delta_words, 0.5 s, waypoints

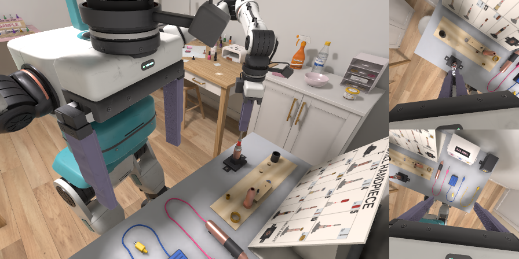R -63 232 219, 0 100 0, -52 0 -85, 128. L 173 413 564, 0 100 0, -11 0 -99, 9. Base. Camera 588, 2 61 79, 100 -4 0

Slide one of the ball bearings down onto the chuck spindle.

R right 0 L down 18 away 1 open 1
